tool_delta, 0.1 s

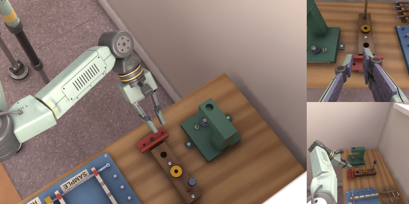R 12 1122 396, 41 70 -59, -82 1 -57, 20. Camera 1218, 0 93 38, 100 0 0

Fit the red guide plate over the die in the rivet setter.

R500522498499498500500
